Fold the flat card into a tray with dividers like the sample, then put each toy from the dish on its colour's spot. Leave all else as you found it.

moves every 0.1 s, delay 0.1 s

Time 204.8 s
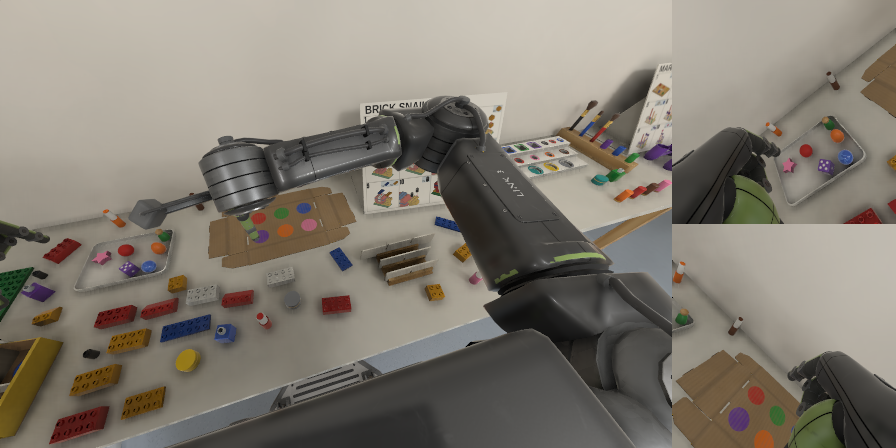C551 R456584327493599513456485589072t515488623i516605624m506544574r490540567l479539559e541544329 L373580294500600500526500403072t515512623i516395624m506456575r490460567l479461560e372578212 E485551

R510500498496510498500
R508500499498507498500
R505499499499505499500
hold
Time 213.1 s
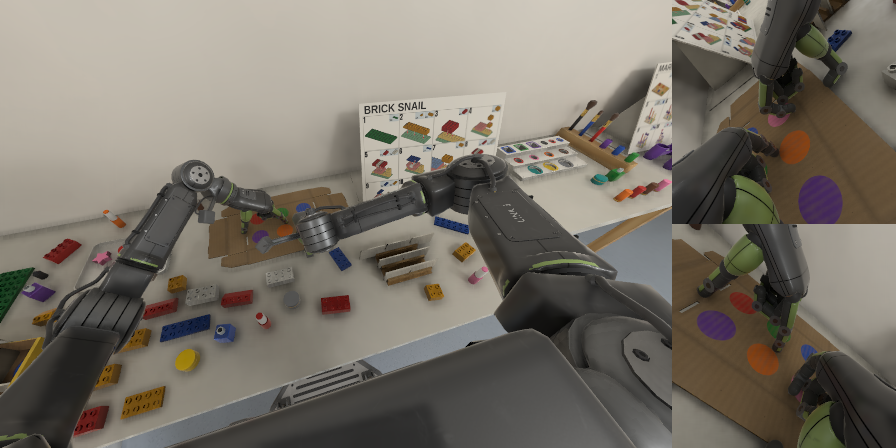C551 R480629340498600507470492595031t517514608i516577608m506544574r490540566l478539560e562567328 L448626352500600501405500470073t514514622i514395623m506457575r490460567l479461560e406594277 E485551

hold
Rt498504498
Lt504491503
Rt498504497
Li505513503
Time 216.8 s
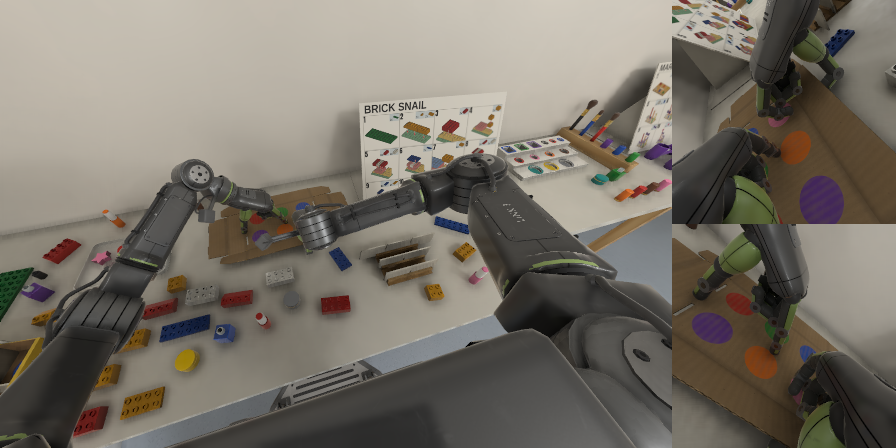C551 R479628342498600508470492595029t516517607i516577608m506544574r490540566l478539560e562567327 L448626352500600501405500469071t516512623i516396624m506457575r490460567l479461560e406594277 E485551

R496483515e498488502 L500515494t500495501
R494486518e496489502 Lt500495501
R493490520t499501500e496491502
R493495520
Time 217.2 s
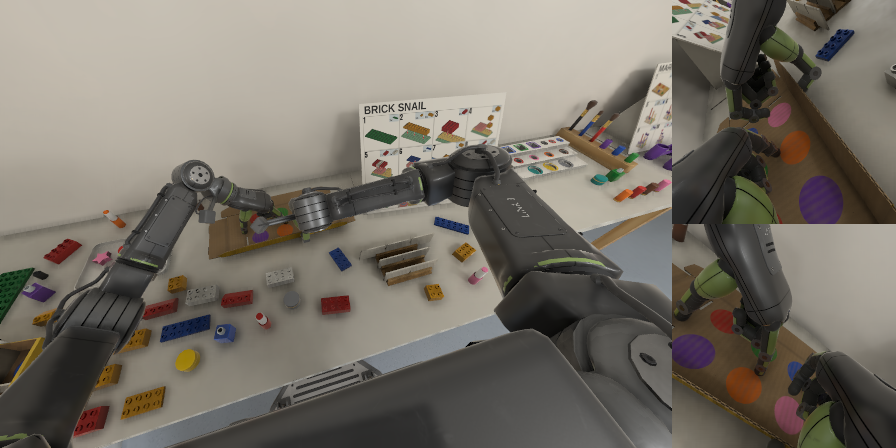C551 R477623349498600508470492595030t517516607i516577608m506544574r490540566l478539560e561563328 L448626352500600501405500469071t516512623i515395624m506457575r490460567l479461560e406594277 E485551

R494500519
R495503517
R496505513t499502499
R497506510t499502498 Lt500496501
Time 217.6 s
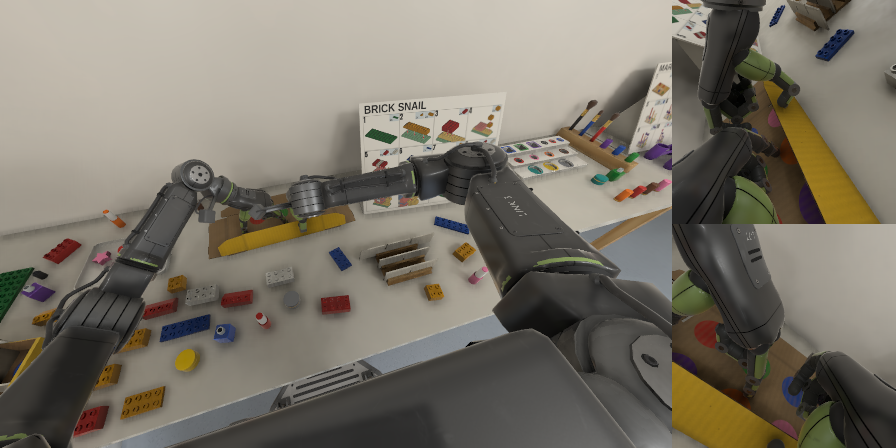C551 R475623356498600508470492595030t516515608i516577608m506544574r490540566l478539560e559562329 L448626352499600501405500469071t515512623i515395624m506457575r490460567l479461560e406594277 E485551

R498506507
R499505505t500502499
hold
hold
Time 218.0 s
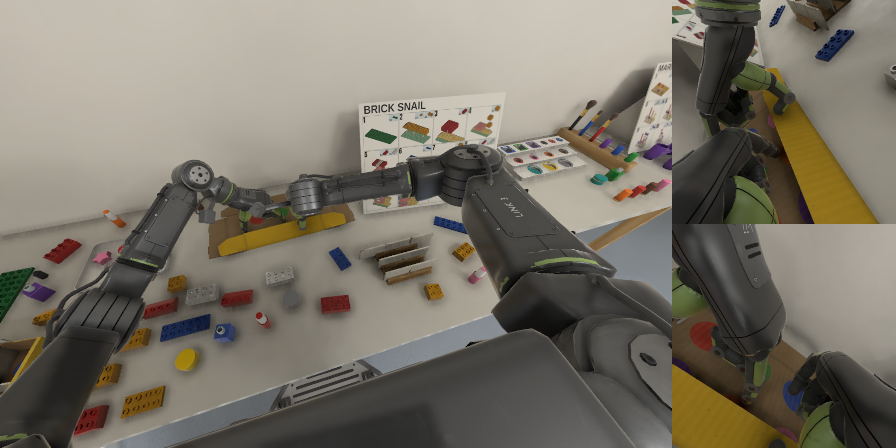C551 R474625359498600507470492595030t515516607i516577608m506544574r490540566l478539560e557563329 L448626352500600502405500469071t514512622i515396624m506457575r490460567l479461560e406594277 E485551

Rt500503499 Lt501495501
hold
hold
Rt501503499 Li506513504
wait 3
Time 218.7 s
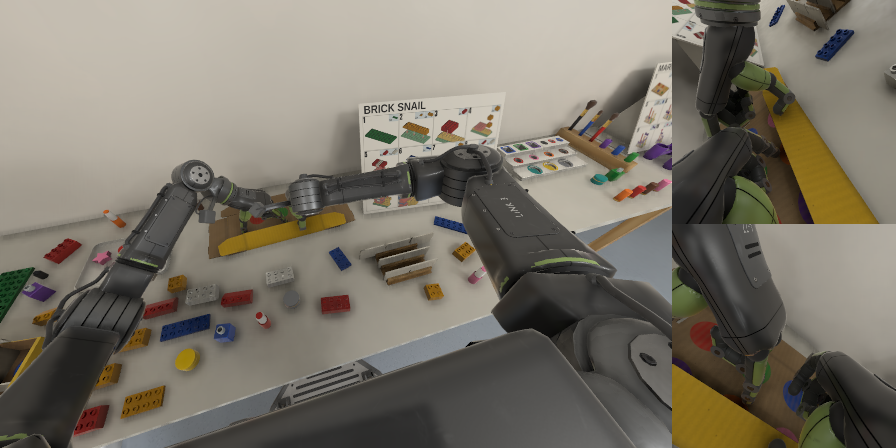C551 R474625359498600507470492595030t516516607i516577608m506544574r490540566l478539560e557563329 L448626352499600502405500469071t514512623i515396624m506457575r490460567l479461560e406594277 E485551

Rt501504499
hold
Lt502496501
hold
Rt501503499
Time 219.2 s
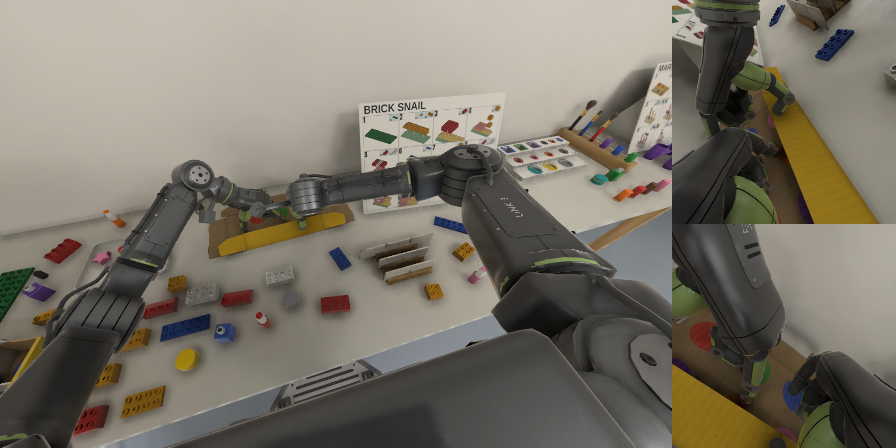C551 R474625359498600507470492595029t516517607i516577608m506544574r490540566l478539560e557563329 L448626352499600502405500469071t515512623i515396624m506457575r490460567l479461560e406594277 E485551

hold
Li507513504
hold
hold
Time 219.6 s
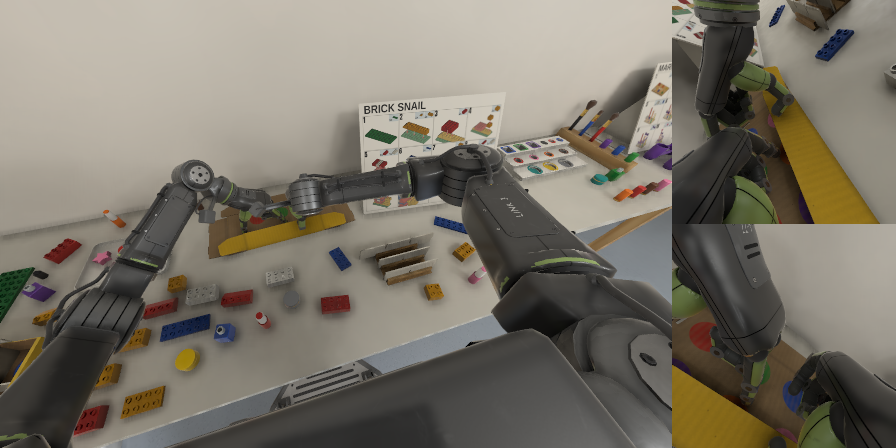C551 R474625359498600507470492595028t516517606i516577608m506544574r490540566l478539560e557563329 L448626352499600502405500469071t515512623i515396624m506457575r490460567l479461560e406594277 E485551

Rt500502499 Li506513503
hold
Rt500501499
hold
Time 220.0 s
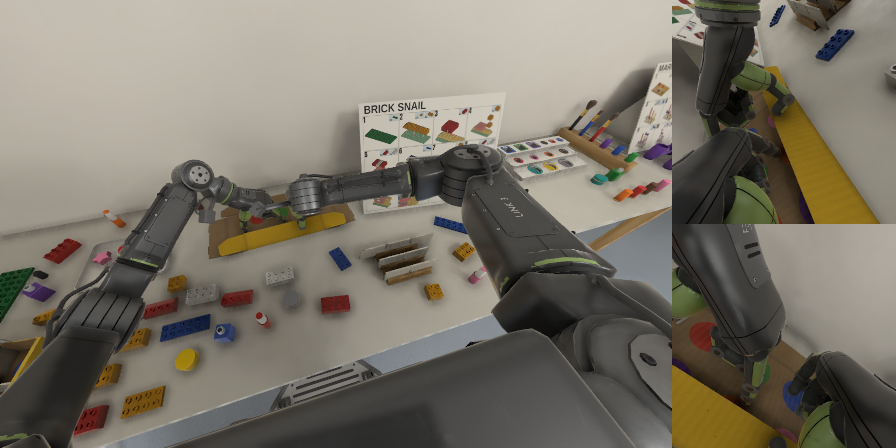C551 R474625359498600507470492595028t516517606i516577608m506544574r490540566l478539560e557563329 L448626352500600502405500469071t515512623i516396624m506457575r490460567l479461560e406594277 E485551

hold
hold
Li505513504
hold
Rt501500500
Li505513503
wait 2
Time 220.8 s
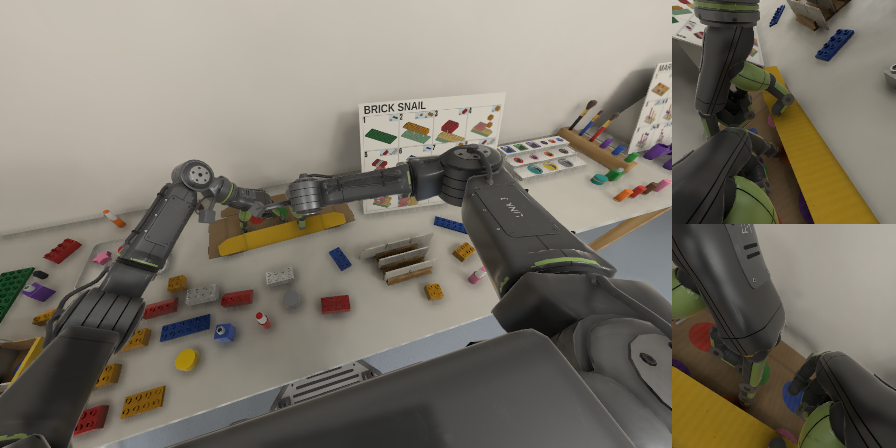C551 R474625359498600507470492595029t516517607i516577608m506544574r490540566l478539560e557563329 L448626352499600502405500469071t515512623i516396624m506457575r490460567l479461560e406594277 E485551

Rt500501500
Lt502496501
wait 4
Li504513504
hold
Rt500501499
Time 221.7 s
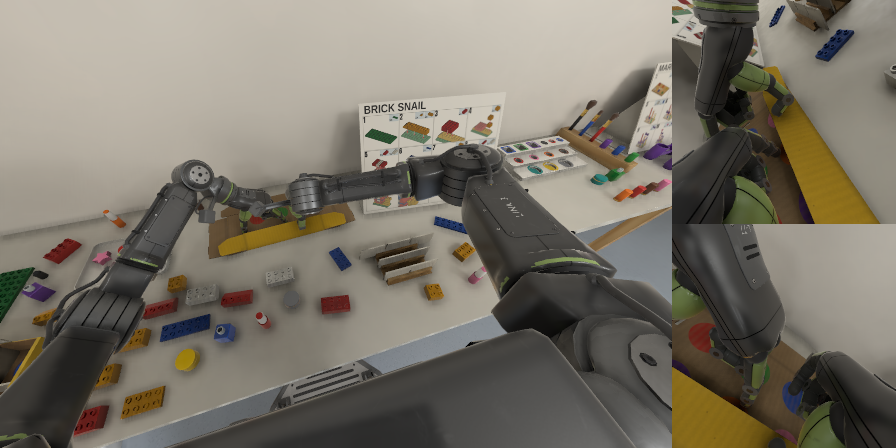C551 R474624359498600507470492595029t516516607i516577608m506544574r490540566l478539560e557563329 L448626352500600502405500469071t515512623i516396624m506457575r490460567l479461560e406594277 E485551

Li504513503
hold
hold
hold
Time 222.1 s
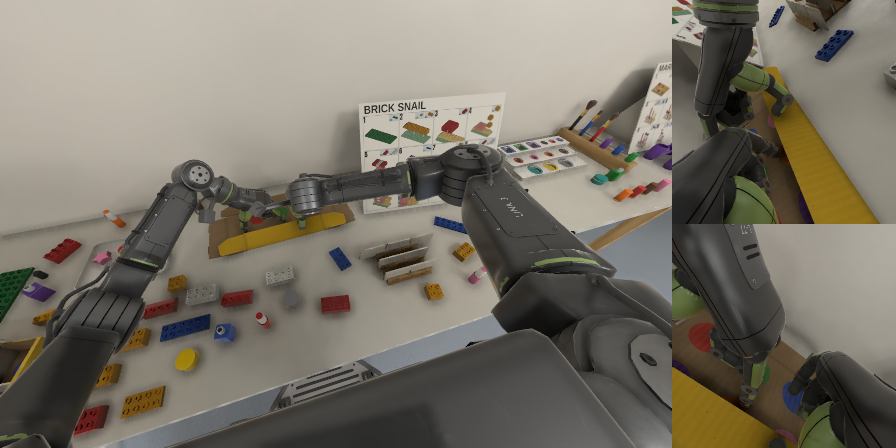C551 R474625359498600507470492595029t516517607i516577608m506544574r490540566l478539560e557563329 L448626352500600502405500469071t515512623i515396624m506457575r490460567l479461560e406594277 E485551

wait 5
Lt503496500
hold
hold
R501500501 Lt504495501
R501496501499500500500
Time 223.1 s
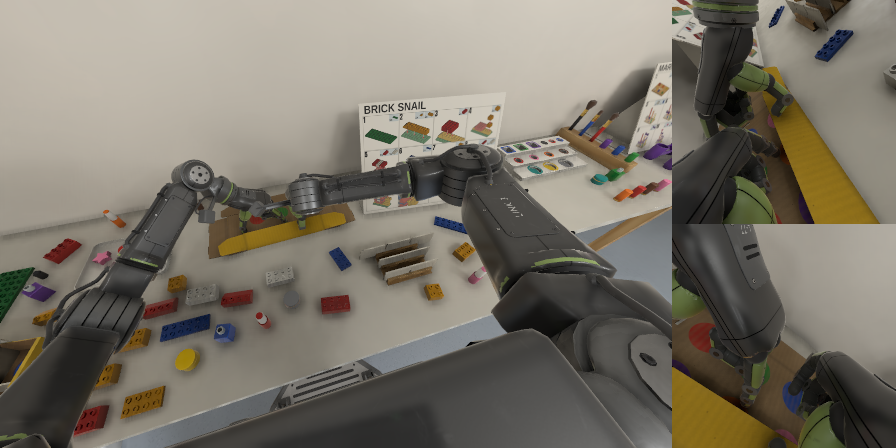C551 R474625359498600507470492595029t516517607i516577608m506544574r490540566l478539560e557563329 L448626352500600502405500469071t515513622i515396624m506457575r490460567l479461560e406594277 E485551

R501491500497500499500t501500500 L500515496t503495502
R501487499497500499500 L501514496
R500484499498500499500e501488501 L502513497498500502500
R499482499497499499500e500487501 Lt501494501
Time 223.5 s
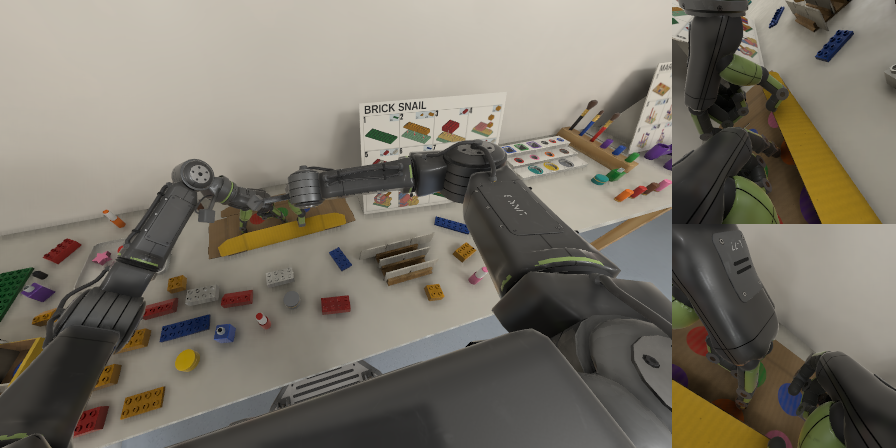C551 R474621358498600504470495595029t517517607i516577608m506544574r490540566l478539560e558561329 L448626352500600501405500470072t516513622i516396624m506457575r490460567l479461560e406594277 E485551

R495483504497499499500t499500500e494488502 L500513490
R492488509497500499500 L498513481
R490492511497500499500 L497513472t502494501i502511503
R489494513498500499500 L495513467t506496501
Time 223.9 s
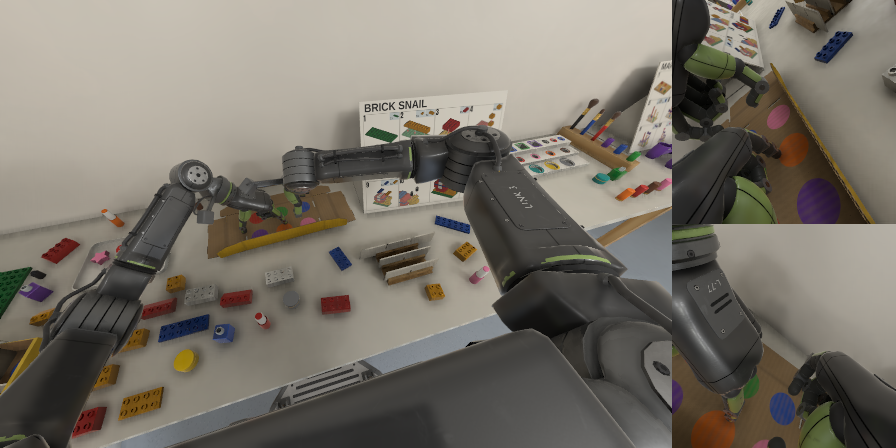C551 R472614360500600500470500595029t516517607i516577608m506544574r490540566l478539560e555555329 L448625349500600502405500469069t511511622i515397624m506457575r490460567l479461560e405594275 E485551

R490499512498500499500 L494513470t506497501
R491500511498500500500 L495513476t507498501
R493500511498500500500 L497513484t508498501
R493499509497499499500 L498513490
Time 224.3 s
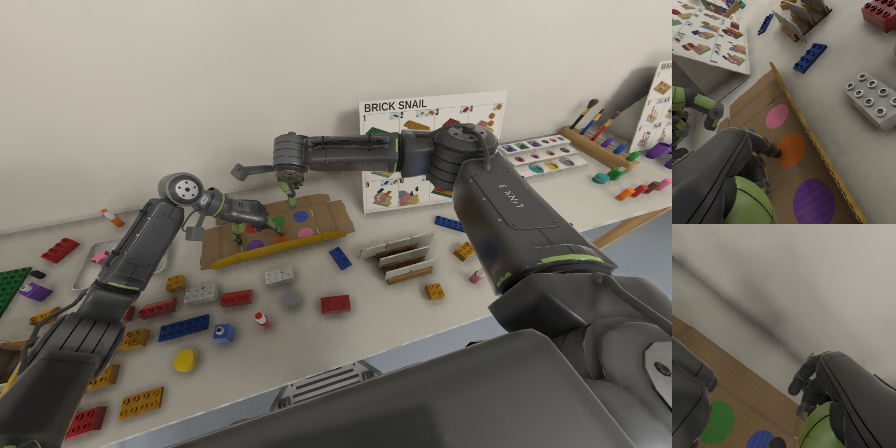C551 R468613366501600496470504595029t516517607i516577608m506544574r490540566l478539560e550555330 L447625340499600502405500470068t511510622i516397624m506457575r490460567l479461560e399597268 E485551

R494499507497499499500 Lt509498501
R495499506498500499500
R497500503
hold
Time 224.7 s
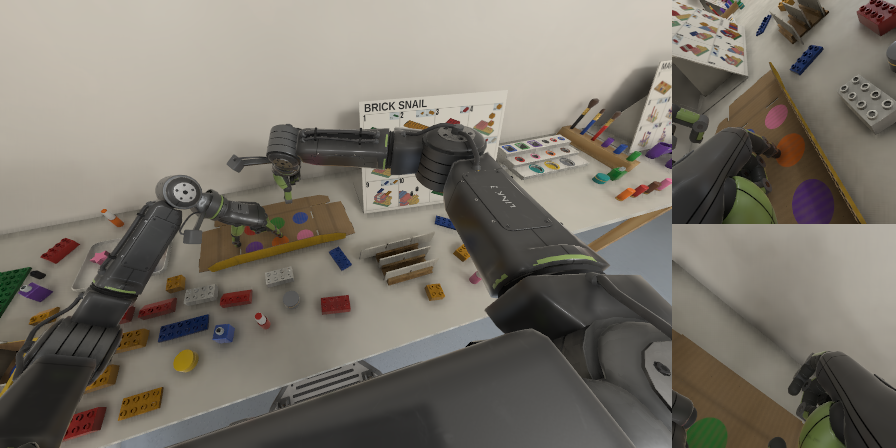C551 R466613369502600491469509595029t516517607i516577608m506544574r490540566l478539560e546555329 L447625338499600502405499470068t512509623i515397624m506457575r490460567l479461560e399598267 E485551

hold
R500499500
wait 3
R500499499
hold
hold
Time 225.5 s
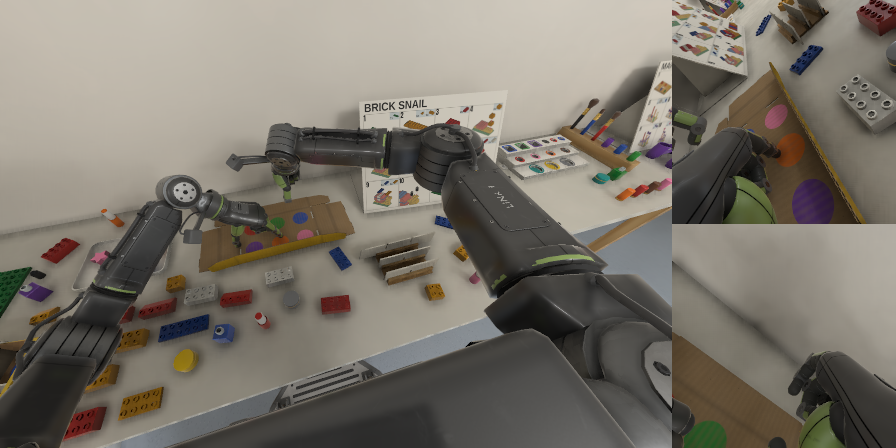C551 R465613369503600491469509595029t516517607i516577608m506544574r490540566l478539560e545555329 L447625338499600502405499470068t512509623i515396624m506457575r490460567l479461560e399598267 E485551

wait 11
R499507506 L499514495
R499516513500501500500 L499514496497500502500
R500524512 L500515496
R501527508500502500500 L501515496497500503500
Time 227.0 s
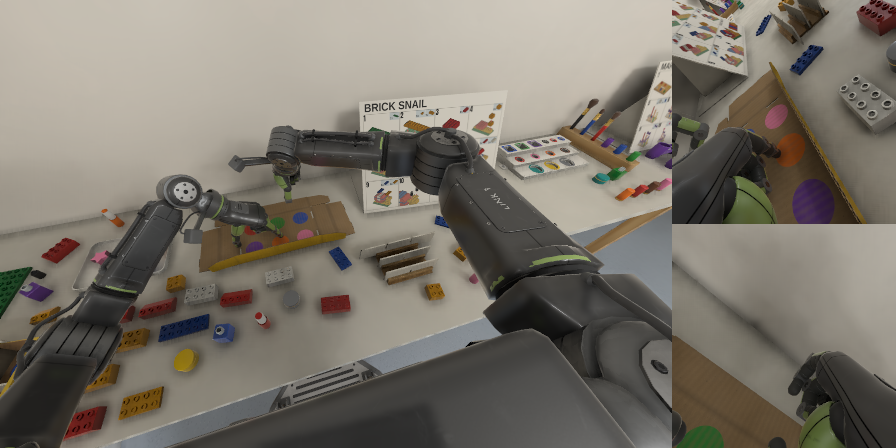C551 R465616372503600491470509595029t516517607i516577608m506544574r490540566l478539560e544557329 L447625339499600501405499470068t513509623i516396624m506457575r490460567l479461560e399598267 E485551

R501525504
R501519502 L500515496t504498500
R501513501
R501510499500501500500
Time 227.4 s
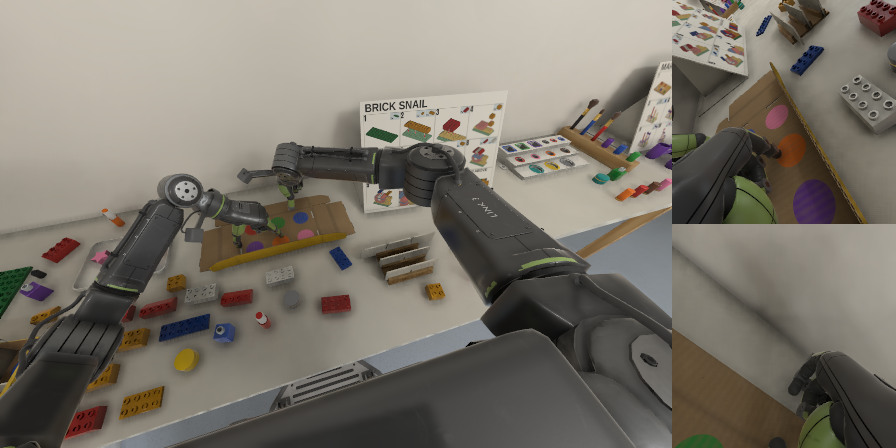C551 R466627375503600491471509595029t516517607i516577608m506544574r490540566l478539560e542563328 L447625339499600501405500470068t516509623i516397625m506457575r490460567l479461560e400598268 E485551

R501506500
R501503500 Li502511503
R501502500 Li501511503
hold
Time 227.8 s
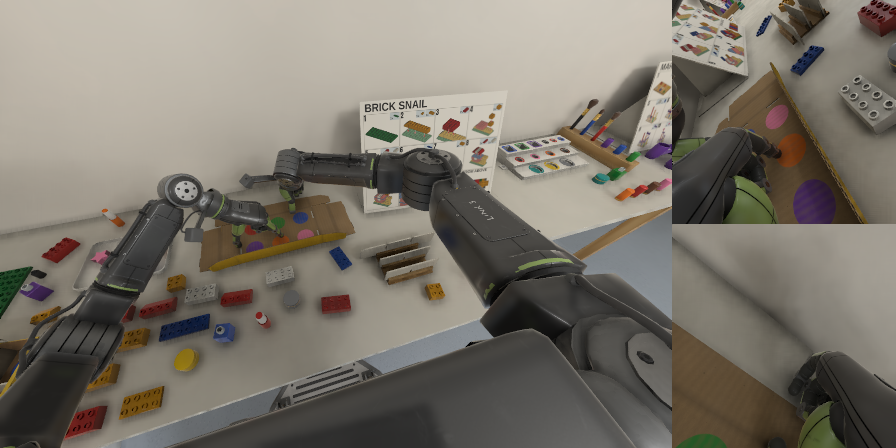C551 R466630375503600491472509596028t516517607i516577607m506544574r490540566l478539560e541565328 L447625339499600501405500470068t516510622i516397625m506457575r490460567l479461560e400598268 E485551

Li501511502
Li501510502
Ri499502501 Li501509502
hold
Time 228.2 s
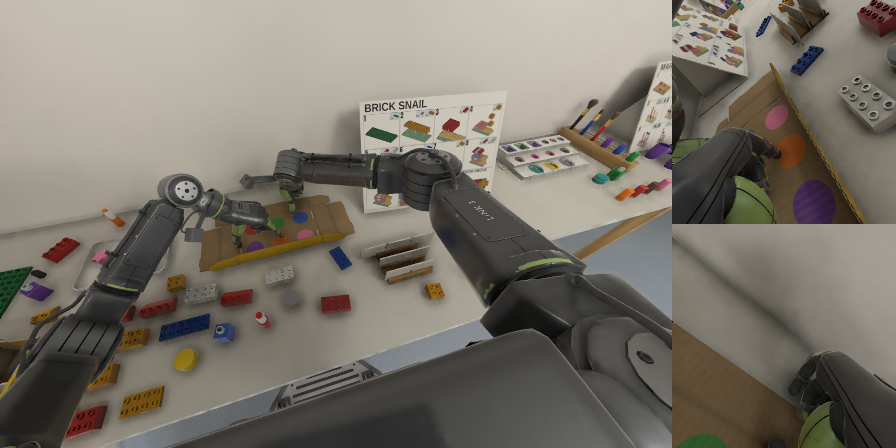C551 R466630375503600492472509596028t516517607i516576607m506544574r490540566l478539560e542565328 L448625339499600501405500470068t516510622i515398625m506457575r490460567l479461560e400598268 E485551

hold
Li502511503
Ri499502502
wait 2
R502502495 L499515498
R504502491i499503501e506497501 L499515500
R504502490 L499515500
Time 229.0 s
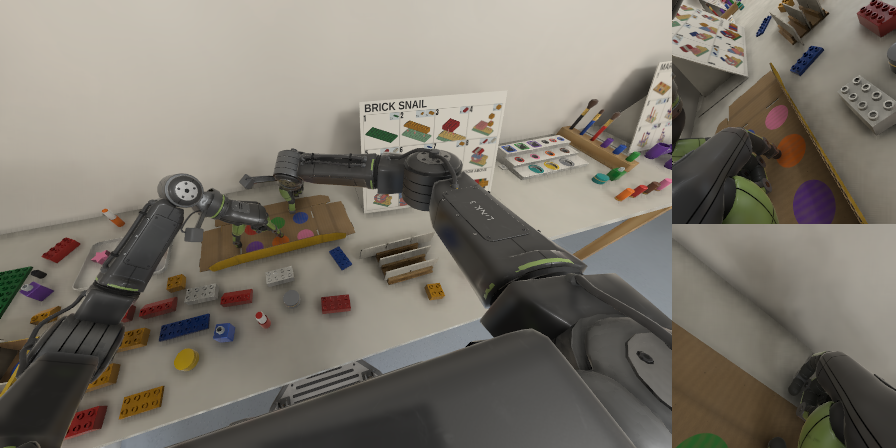C551 R466629374502600492472508596029t516517607i516578608m506544574r490540566l478539560e542565328 L447625339499600501405500470068t516510622i516398625m506457575r490460567l479461560e400597268 E485551

R503502493 Li500511502
R502502496i500499501
R502501498 Lt500497501i498510502
R501500499i500496500 Li498511502
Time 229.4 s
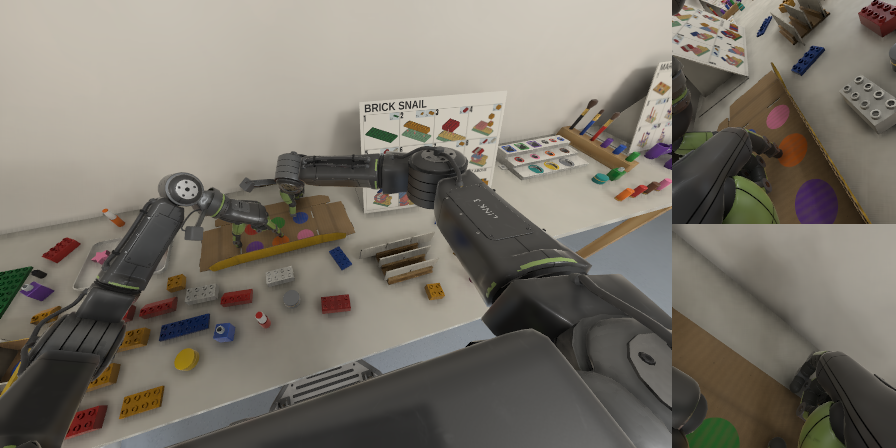C551 R467629372502600492472508596031t516517607i515581608m506544574r490540566l478539560e544564329 L447625340500600501404500470068t518510622i517398625m506457575r490460567l479461560e400597269 E485551

R501499499
R501497499i500495499
R501496499i501494499
R501497499i501493499 Lt500497500i498510502
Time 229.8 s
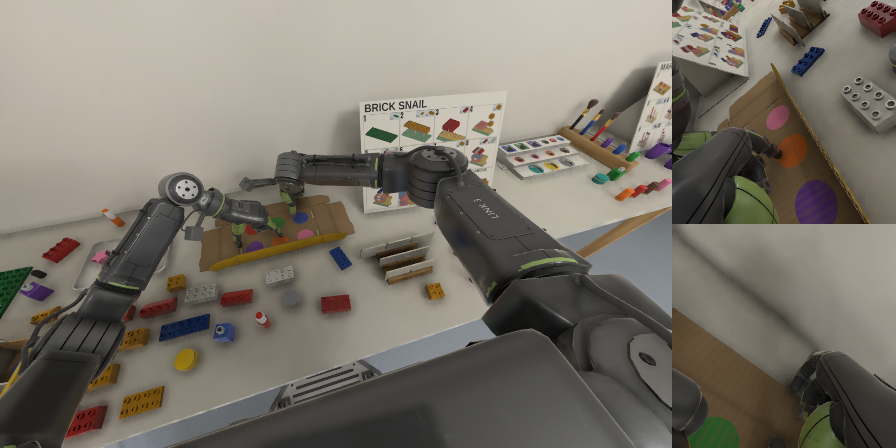C551 R467629372503600491472509596031t516517607i515581609m506544574r490540566l478539560e544564329 L448625340500600501404500471068t518510623i517398625m506457575r490460567l479461560e400597269 E485551

Ri501492498 Lt499497500
R501499499i501492498 Li497511502
Ri501491498 Li497511502
Ri501491498 Lt499497501
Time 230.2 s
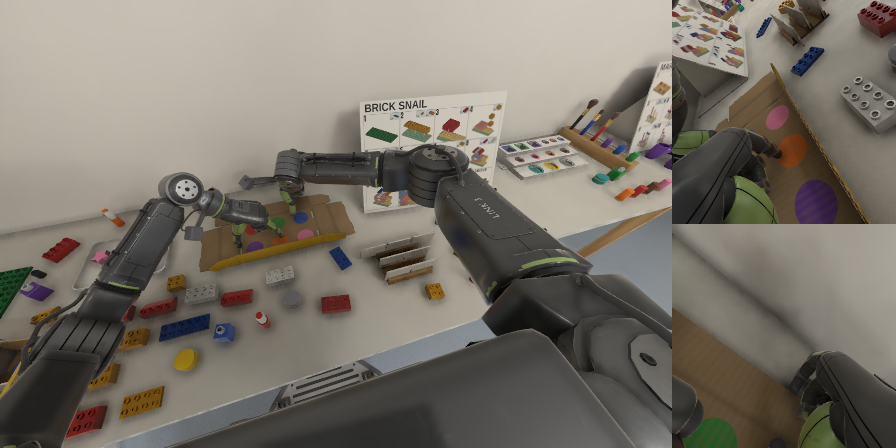C551 R467628372503600491472509596030t516517607i516580609m506544574r490540566l478539560e544563329 L448625340500600500404500471068t518510622i516398625m506457575r490460567l479461560e400597269 E485551

Ri501491497
Ri501491497
Ri501490497
Ri501490497
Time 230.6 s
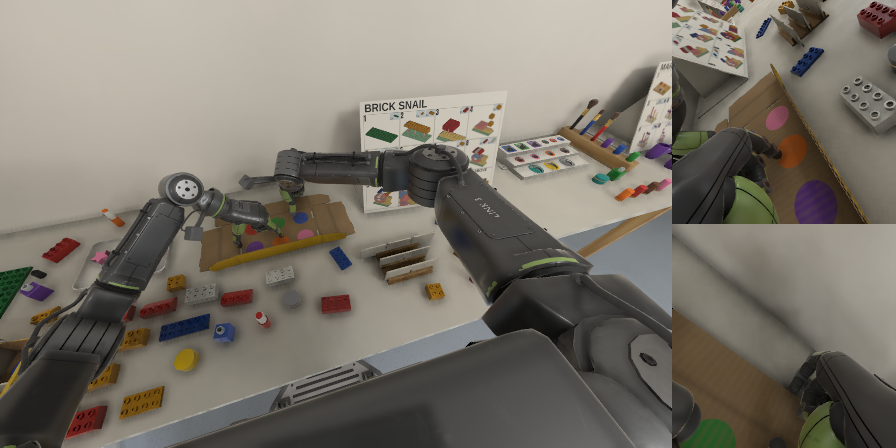C551 R467628372503600491472509596030t516517607i516579608m506544574r490540566l478539560e544563329 L448625340500600500404500471068t517511623i516399625m506457575r490460567l479461560e400597269 E485551

R501500497 Li497510502
R502500496i501490497
R502498495 Lt499497500
R502496495i501489496 Lt498497500i497511502
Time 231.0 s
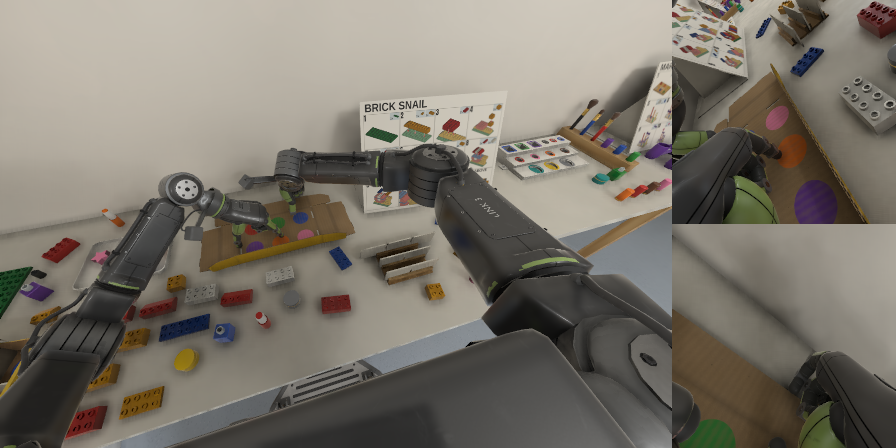C551 R467628372503600492472509596030t516517607i516579608m506544574r490540566l478539560e544563329 L448625339500600500404500471068t517510623i516398625m506457575r490460567l479461560e400597269 E485551

R502495494
R502493493i501488496
R503492492
R503493491i502487496 Li496511502
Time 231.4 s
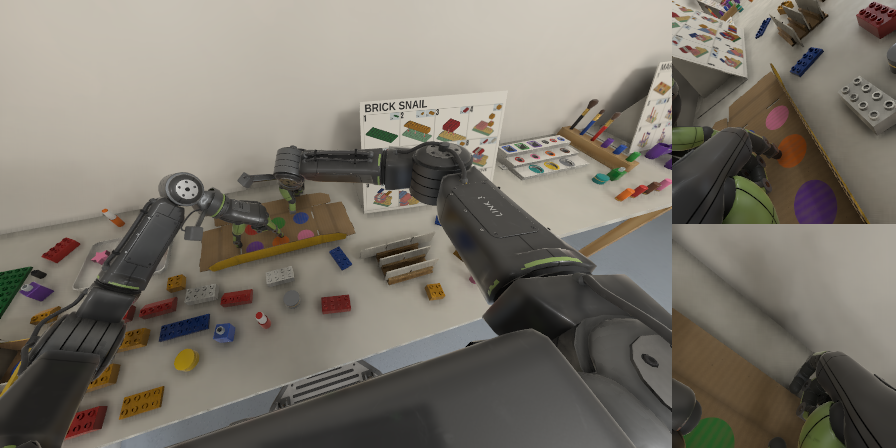C551 R467625371503600492472509596030t516517607i516580608m506544574r490540566l478539560e545562329 L448625339500600500404500471068t517510622i516398625m506457575r490460567l479461560e400597269 E485551

R503494489
R503495488
R503498490i501489498
hold
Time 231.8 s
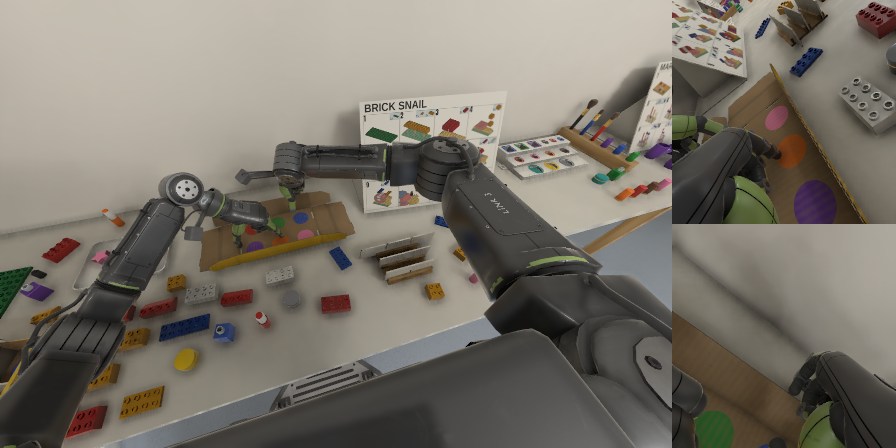C551 R468621369502600492473508596027t516517607i517575605m506544574r490540566l478539560e547560330 L448625339500600500404500471068t517510622i515398625m506457575r490460567l479461560e400597269 E485551

Ri500495501
Ri499498502
Ri499500503
Ri499501504 Lt499497501
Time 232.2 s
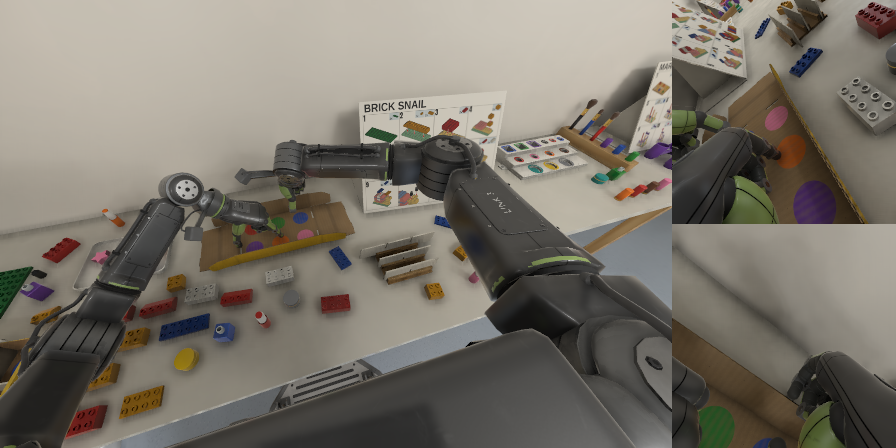C551 R468620368502600492473508596025t516517607i517570604m506544574r490540566l478539560e547560330 L448625340500600500404500471068t516510622i515399625m506457575r490460567l479461560e400597269 E485551

Ri498502504 Li498510502
Ri499502503
Ri499501503
Ri499499502
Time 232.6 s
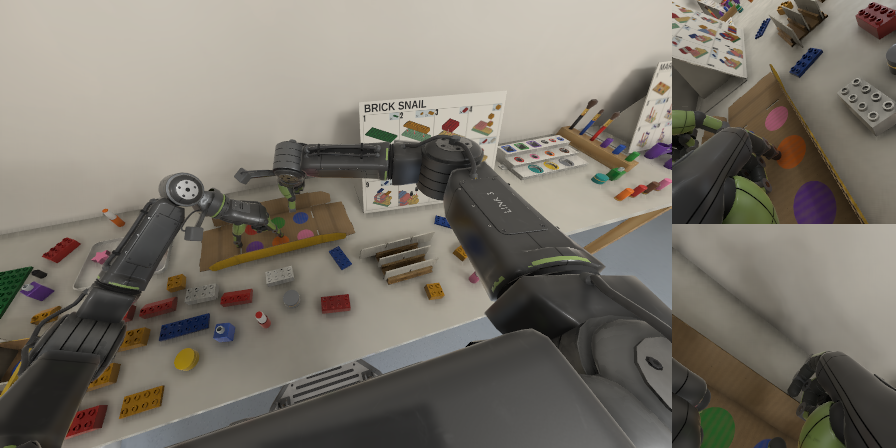C551 R468620368502600492472508596028t516517607i516576608m506544574r490540566l478539560e547559330 L448625340500600500404500471068t516510623i515399625m506457575r490460567l479461560e400597269 E485551

R499505503
R495503511i500496500 Li498509501
R494507515i500495499
R495514514i500499498 Lt498498500
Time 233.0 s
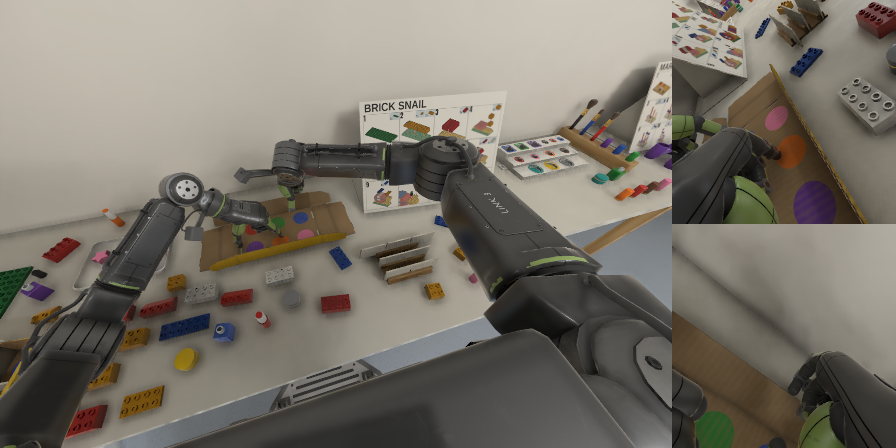C551 R467621370503600491472509596028t516517607i516577610m506544574r490540566l478539560e545560330 L448625340500600500404500471067t516510623i515399625m506457575r490460567l479461560e400597269 E485551

R498519509i500501498e493507498
R499518503i500502499e498506498 Li499511503
R502512496e504505499 Lt499498500
R504505491e508502500
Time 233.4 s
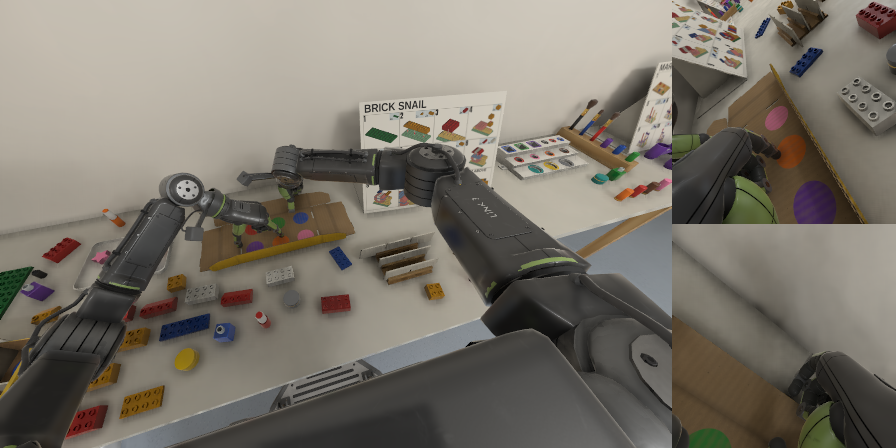C551 R466627373503600491472509596028t516517607i516576608m506544574r490540566l478539560e542563329 L448625340500600500404500471067t516510623i515398624m506457575r490460567l479461560e400597269 E485551

R504497490e508497501
R503491491 Li498510502
R504487489
R505485485 Lt498498500i498509501
